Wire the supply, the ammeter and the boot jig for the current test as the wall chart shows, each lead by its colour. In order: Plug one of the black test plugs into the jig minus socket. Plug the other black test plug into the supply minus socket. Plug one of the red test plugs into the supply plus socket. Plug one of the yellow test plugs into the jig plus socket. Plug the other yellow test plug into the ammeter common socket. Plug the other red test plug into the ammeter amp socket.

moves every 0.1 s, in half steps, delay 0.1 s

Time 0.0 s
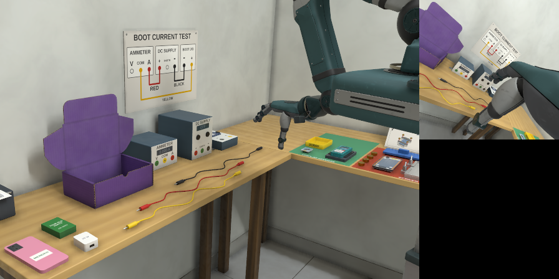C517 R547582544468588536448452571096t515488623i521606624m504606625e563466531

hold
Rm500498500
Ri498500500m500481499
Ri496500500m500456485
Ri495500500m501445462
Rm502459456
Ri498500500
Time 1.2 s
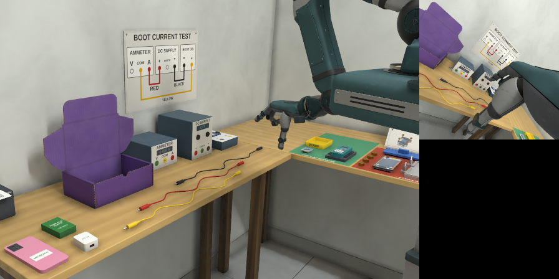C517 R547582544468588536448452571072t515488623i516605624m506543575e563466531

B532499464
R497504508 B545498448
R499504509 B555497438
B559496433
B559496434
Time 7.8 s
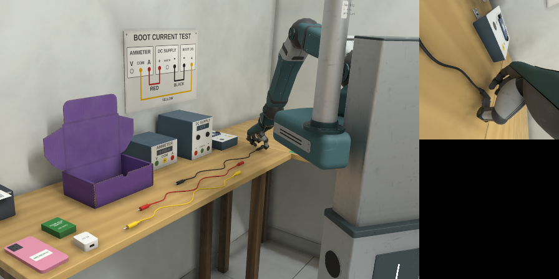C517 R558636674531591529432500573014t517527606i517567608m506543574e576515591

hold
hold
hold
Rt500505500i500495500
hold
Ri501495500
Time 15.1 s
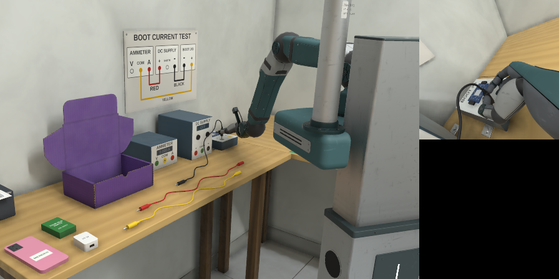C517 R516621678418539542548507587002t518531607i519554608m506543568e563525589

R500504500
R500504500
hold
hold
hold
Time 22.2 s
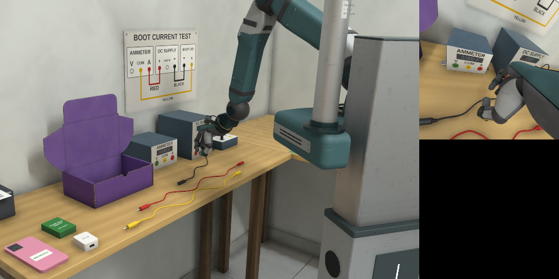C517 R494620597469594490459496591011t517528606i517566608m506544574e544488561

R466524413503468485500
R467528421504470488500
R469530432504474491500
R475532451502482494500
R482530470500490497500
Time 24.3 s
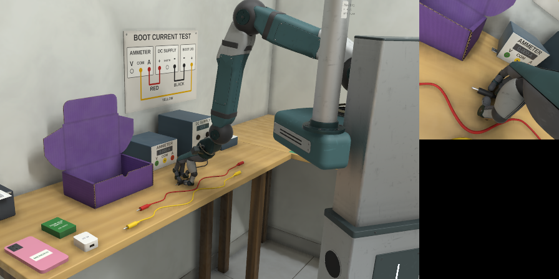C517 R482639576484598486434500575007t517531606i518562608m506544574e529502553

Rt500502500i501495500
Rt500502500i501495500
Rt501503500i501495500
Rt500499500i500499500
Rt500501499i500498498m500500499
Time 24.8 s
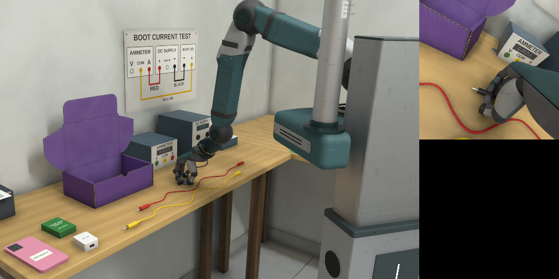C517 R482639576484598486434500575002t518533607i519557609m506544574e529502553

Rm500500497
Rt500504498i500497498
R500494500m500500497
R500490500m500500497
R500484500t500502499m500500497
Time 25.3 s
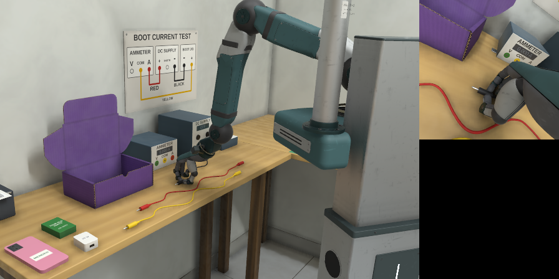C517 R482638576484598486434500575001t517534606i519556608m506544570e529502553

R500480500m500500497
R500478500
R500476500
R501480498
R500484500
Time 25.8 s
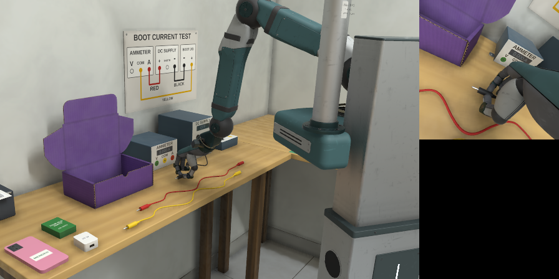C517 R482633576484598486434500575001t518534606i519557608m507544567e531497552

R500490500
hold
hold
hold
R501486506497504500500
R505472513496508499500
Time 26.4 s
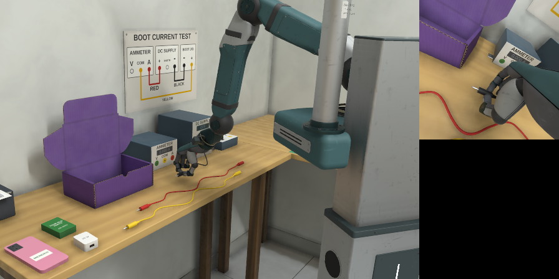C517 R482631576484598485434500575001t518534606i519557608m507544567e532495552

R512464525491516499500
R517462539487524498500
R522464552484530499500
R525468559483532500500
R527474560483534500500
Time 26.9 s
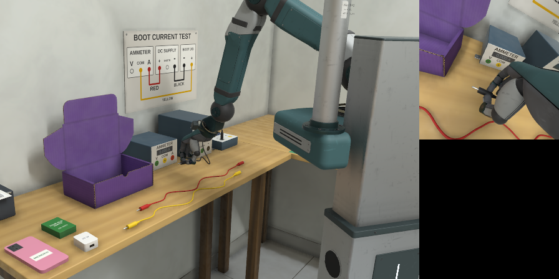C517 R485623583481596479448508585001t518534606i519557608m507544567e538488554

R527478560483534500500
R525482559483534500500
R525486559483534500500
R526488557484534501500
R526492557484534501500
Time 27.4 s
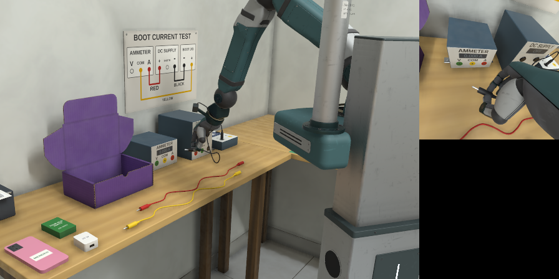C517 R492617599472591471479524595001t518534606i519557608m507544567e546485560

R526494557483534500500
R526498557483536500500
R529502557484536501500
R529506557486534500500
R530510555486534500500
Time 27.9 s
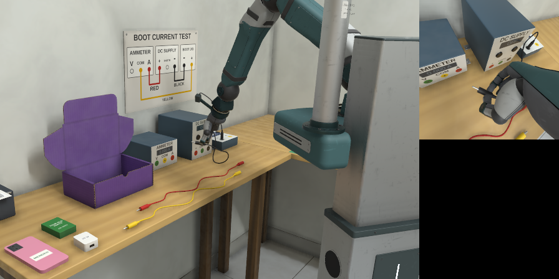C517 R497616612462587469506536593001t518534606i519557608m507544567e549487565

R530514555486536500500
R530518555486536500500
R530522555486536500500
R532526556486536500500
R532528559487536501500
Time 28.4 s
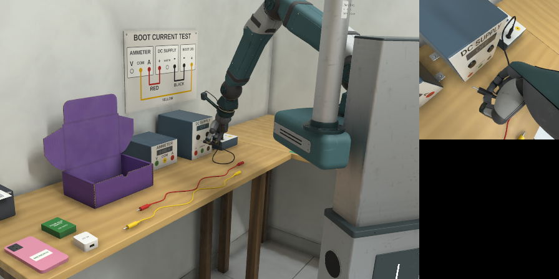C517 R504620626452583471534548580001t518534606i519557608m507544567e553493572

R532532559488534499500
R529538559488532499500
R521540554491528499500
R513538548493522500500
R503532534497512500500
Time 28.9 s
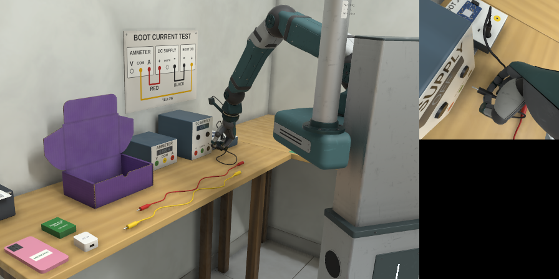C517 R511629641445580477556556561001t518534606i519557608m507544567e556506581

R498526520
R498514510
R499504504500500500500
hold
hold
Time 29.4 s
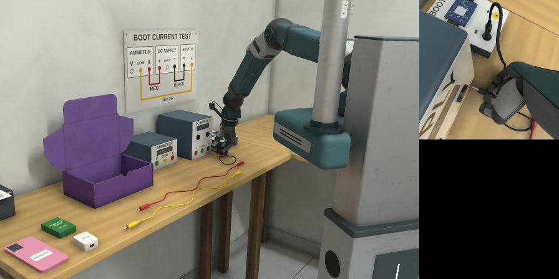C517 R511634646444580478559557557001t518534606i519557608m507544567e556514583

R499498504498498499500
R497496508497496498500
R494498508
R494498505
R493500503
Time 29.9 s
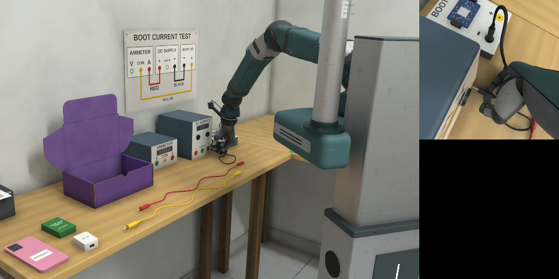C517 R510634647445580476559557557001t518534606i519557608m507544567e556516584

R495500504
R495500504
R495500504
R495500504
hold
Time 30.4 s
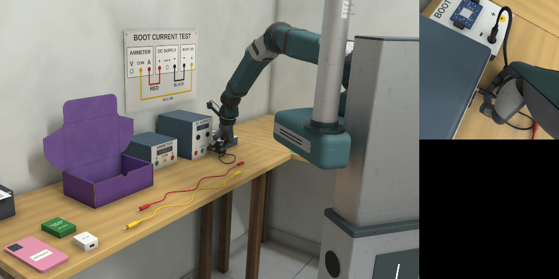C517 R509634648445580476559557557001t517534606i519557608m507544567e555517584

hold
hold
R502500497502502501500
R506502495503504502500
R507502493502504501500
R506502495
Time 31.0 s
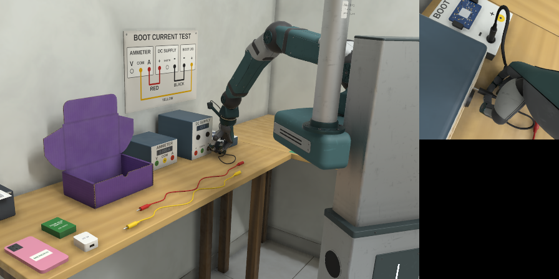C517 R509634648444580478559557556001t517534606i519557608m507544567e555516583

hold
hold
hold
R503500500509498504500
R503502500519494508500
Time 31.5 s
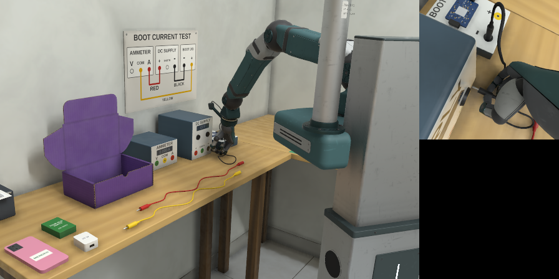C517 R510635647443580479559557556001t517534606i519557608m507544567e556516583

R503502500522492510500
R502502501520494509500
R502498501513496506500
R500496500
R497498500
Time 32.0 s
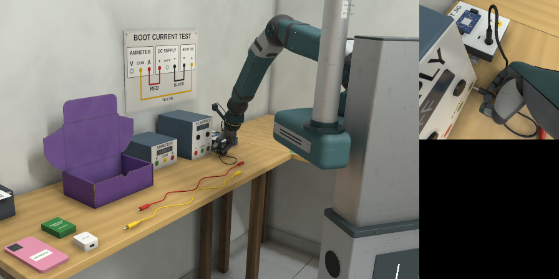C517 R510635648439578488553551568001t517534606i519557608m507544567e556512583

R495500504
R495500504
R495500504
R494500505
R494500505
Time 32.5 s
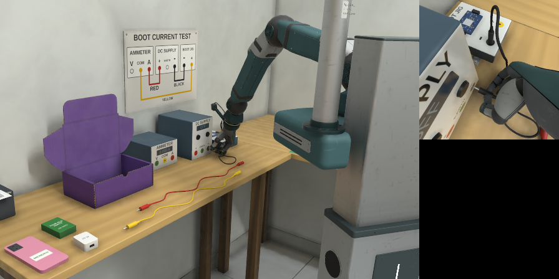C517 R509635648439578488553552568001t517534606i519557608m507544567e556512583

R495498504
hold
hold
hold
R500500500
R503500500
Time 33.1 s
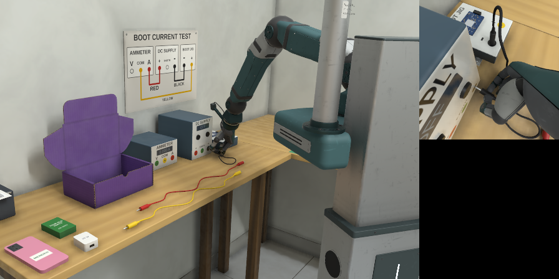C517 R509634649439578488553552568001t517535606i519557608m507544567e556513583

R504500498
hold
hold
R501500498
hold
hold
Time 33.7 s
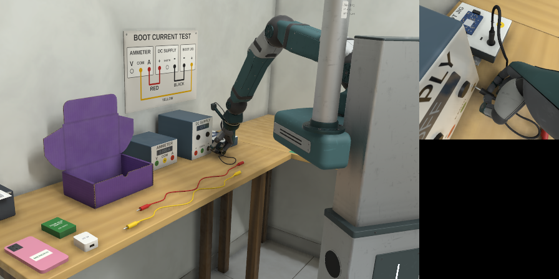C517 R509634648439578488553552568001t517535606i519556608m507544567e556512583

R502496501502490497500
R500494503503482495500
R499494504503486495500
R498498503
R495500504
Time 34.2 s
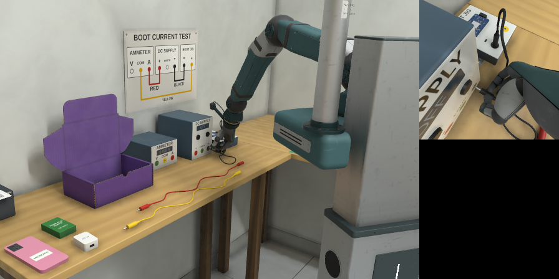C517 R509634649442580484548549573001t517535606i519556608m507544567e556512583

R495500504
R494500505
R494498505
R495498504
hold
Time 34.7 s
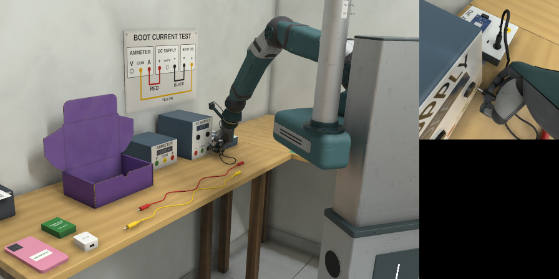C517 R508634650442580484548549573001t517535606i519557608m507544567e556513583

hold
hold
hold
hold
hold
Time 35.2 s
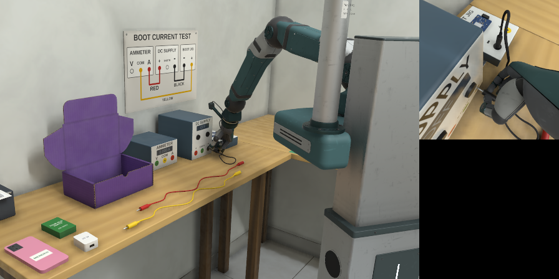C517 R508634650442580484548549573000t517535606i519556608m507544567e556513583

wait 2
R501500498
R504502498
hold
R501500498
hold
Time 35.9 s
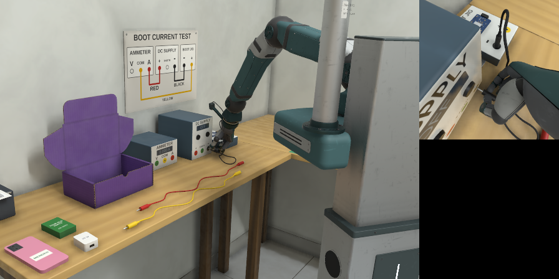C517 R508634649442580484548549573001t517535606i519556608m507544567e556513583

hold
R500504500
R500506500498498499500
R499506502
R498502503
R495500504
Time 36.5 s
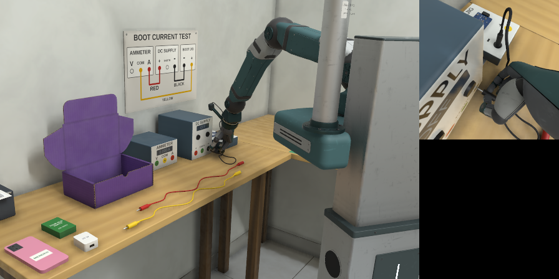C517 R508635649443580483548549573001t517535606i519556608m507544567e556514583

R495500504
R495500504
R495500504
R495498504
hold
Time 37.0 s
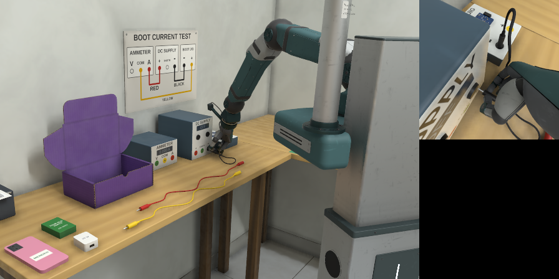C517 R507635650443580483548549573000t517535606i519556608m507544567e555515583

hold
hold
R498498503505506506500
R496498502509512511500
R497498500511516515500i501496499m500500499
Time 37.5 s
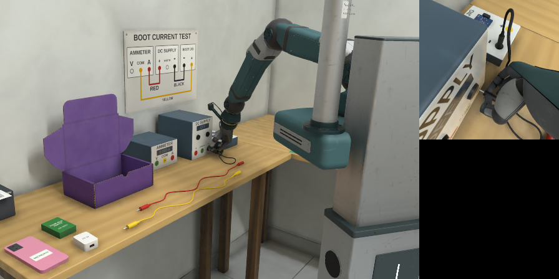C517 R507635650439578488549549572000t517535606i519557608m507544567e555514583

R497498500511516515500
R497498500511516515500
R496498502511514515500
R496498502508508510500
hold
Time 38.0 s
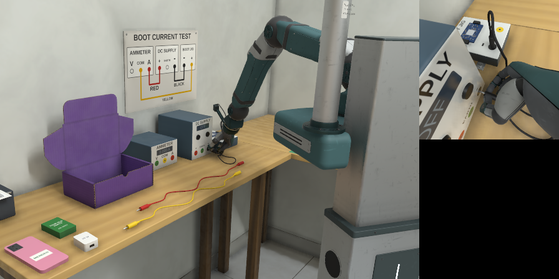C517 R506634651429570503551549571000t517535606i519556608m507544566e555513582

hold
Rt502504498i501494497
Rt502511495i502488493m500500501
Rt503518489i504481487m500501500
Rt503522487i504479485m500501498
R491498506i505479484
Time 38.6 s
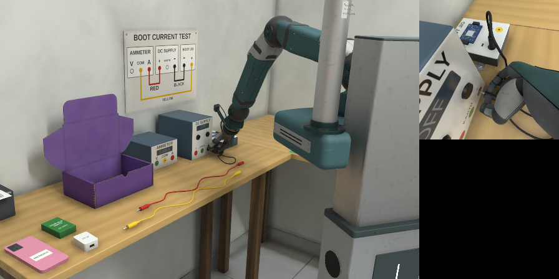C517 R506634651429570503551549571000t517535606i519556609m507544566e555513582

R486498510499500502500t504522486i505478484m500500497
R481500513m500500498
R479498517
R477496518
R476494520
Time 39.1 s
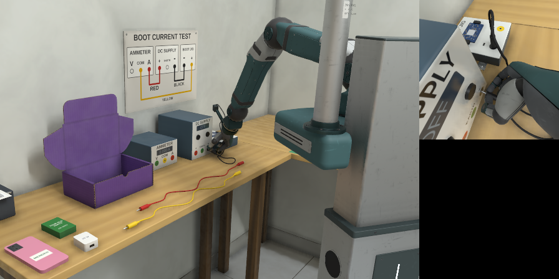C517 R505634651429570503552549570000t515536605i519556609m507545563e555514582

R476492517
R476492517
hold
R479492517
hold
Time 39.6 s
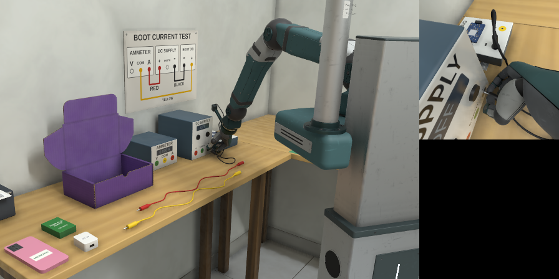C517 R504634652429570503552550570000t512537605i519556608m507545563e554515582

hold
hold
R494496508
R502496504
R504498501
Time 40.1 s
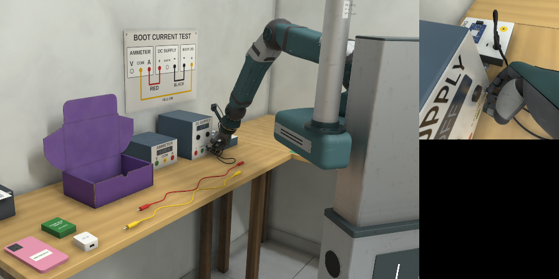C517 R503634653428570503551550570000t513538604i519552606m507545563e554514582

R506498499t507520488
R505498496
Rt507521487i504481487
R501502498500500500500
Rt507520488i504483487
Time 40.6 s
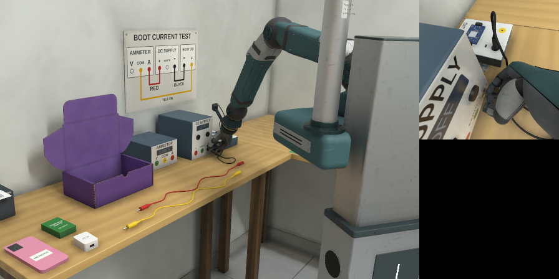C517 R504634652429570503551549570000t513538605i520550607m507545563e555514582

Rt508523486i505481485
Rt506516491i503488491m500501499
Rt507513494i502491494
Rt507514492i502490493
Rt508515491i503489491m500500501
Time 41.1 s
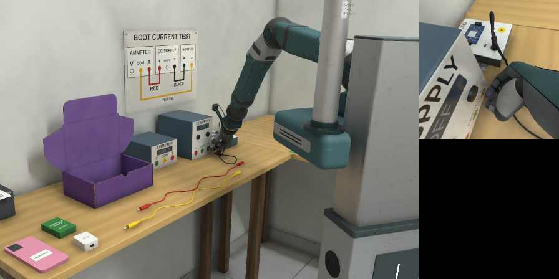C517 R504634652429570504552549570000t513546602i521542603m507545562e555514582

Rt509515490
Rt509516490i503488490
hold
hold
hold
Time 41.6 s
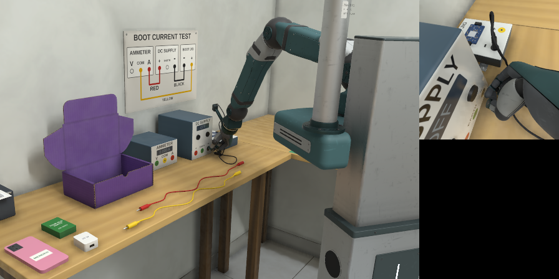C517 R504634652429570504551549570000t512547603i521541602m507545563e555514582

hold
hold
hold
hold
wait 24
R506492495
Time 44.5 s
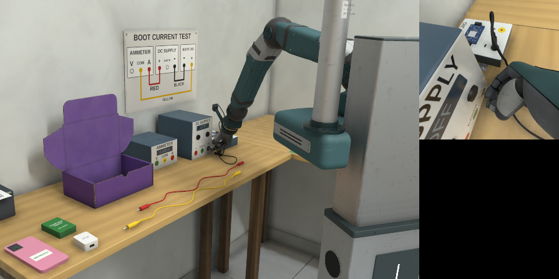C517 R504634652429570504551549570000t512547603i521541602m507545563e555514582

R515482489t508511493i502494494m500499501
R525468481500502500500t505498499i499507501m500499505
R534458475t505485504i497521505m500499506
R539450471500504500500t505483503i497519504m499499509
R541450470t503486503i497519505
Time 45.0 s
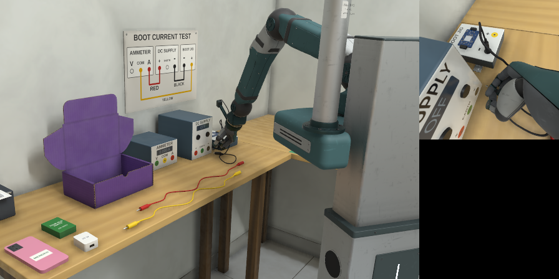C517 R510627648429570505553549570000t512542603i520551604m507544568e558502580

R535454474500504500500t503491502m500500505
R528462478m500500502
R519474484498502499500
R514482488
hold
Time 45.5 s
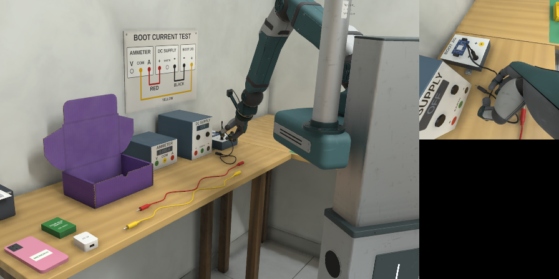C517 R518617642429570507554549568011t517528607i518565608m506543574e562491577

hold
hold
hold
R499496502503496500500
R499494504507492497500
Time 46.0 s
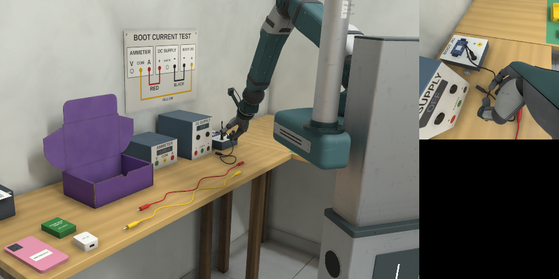C517 R519616642429570506555549568011t517528607i518565608m506543574e562491576

R497504508513486495500
R495514511517480493500
R493522510520476492500
R493524510524474490500
R493524510525472488500
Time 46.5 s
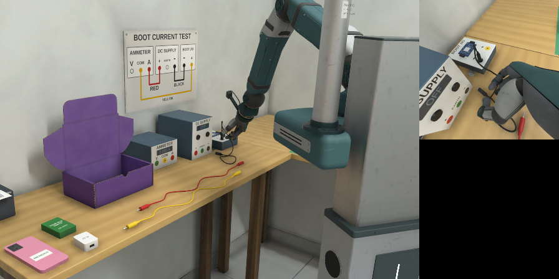C517 R518618644432573505546537581011t517528607i518565608m506543574e562494578

R493522510525474488500
R494522508525476488500
R494524508525476488500
R494524508524478487500
R494524508520482489500
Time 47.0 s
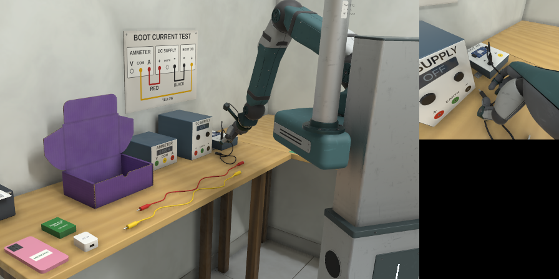C517 R516626646440580507526511596011t517528607i518565608m506543574e560503582

R494524508515486493500
R495524507511492495500
R497514505
hold
R500500500500500500500
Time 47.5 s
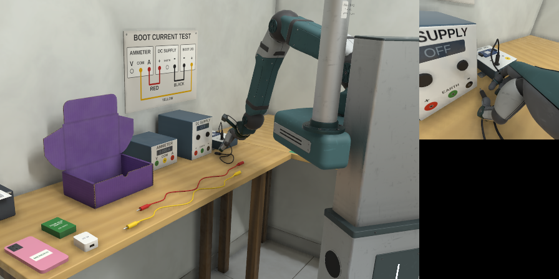C517 R515631648444582510517500598011t517528607i518565608m506543574e559509583

hold
hold
hold
hold
hold
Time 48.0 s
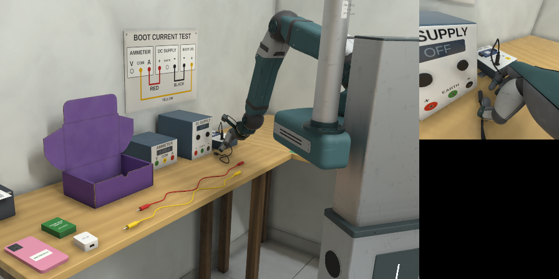C517 R515631648444582510517500599011t517528607i518565608m506543574e559509583

hold
hold
hold
hold
hold
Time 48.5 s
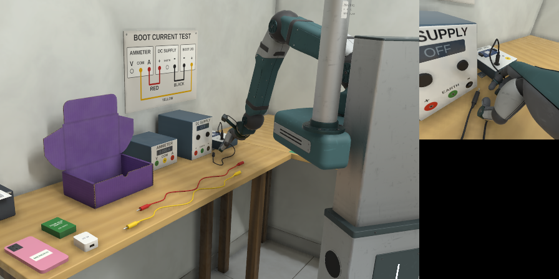C517 R515631648444582510517500598011t517528607i518565608m506543574e559509583

hold
hold
hold
R500496497501492491500t500495500i499505500
R501492496501486484500t498486503i497516504
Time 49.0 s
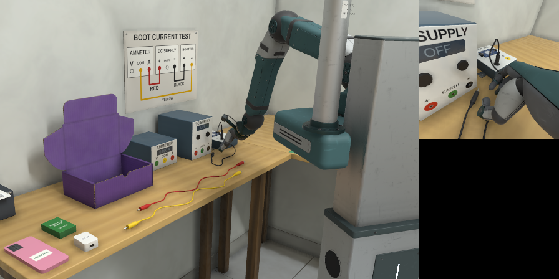C517 R515631648444582510517500598011t517528607i518565608m506543574e559509583

R500488493502480477500t497482510i498518510
R500486493501478474500
R501488491501476474500i500506505
R500488493501476474500t500497502
R499490492501474474500
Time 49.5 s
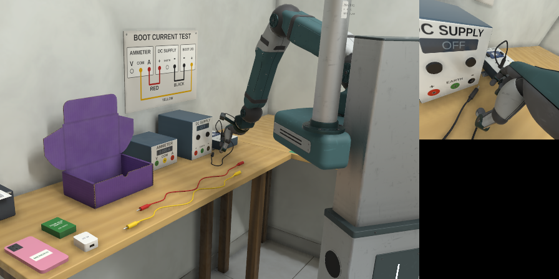C517 R516628646459591503500497600039t514510616i515584618m506543574e559504581

R499490492500474476500t501499501
R501492491500474476500
R501494491500474476500
R500494493502472477500
R499496492500472478500
